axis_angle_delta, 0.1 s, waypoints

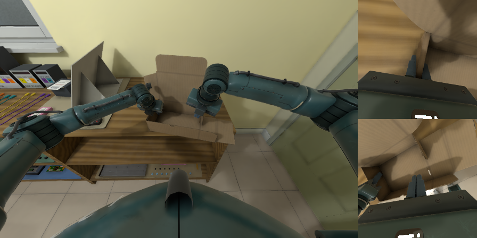R 477 -79 920, 36 8 -93, -37 -90 -22, 1. L 594 121 829, 48 -10 -87, -20 -98 0, 9. Base. Head 0 45. Camera 107 0 1262, 71 0 -71, 0 -100 0

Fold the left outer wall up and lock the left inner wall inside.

right position: -4.4 3.4 -0.1; rotation: 0.89 -0.18 -0.42 21.8; gripper: 0.0
left position: 0.0 -0.1 -2.0; rotation: 0.18 -0.22 0.96 1.1; gripper: 0.0
base: 0.0 0.0 0.0
